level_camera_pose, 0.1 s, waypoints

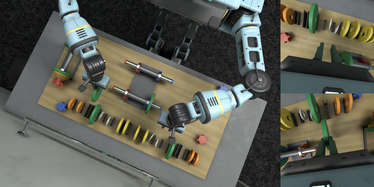R -214 1013 147, -13 95 -29, -91 0 41, 13. L 116 999 -40, -12 96 -27, -91 0 41, 23. Base. Camera 1160, -1 99 12, 100 1 0
R447753287487595471409500541013 L529750240488596473409500541023 B500500500

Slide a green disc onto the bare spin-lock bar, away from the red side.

R455755291489596475409500541000 L534751228486594470409500541023
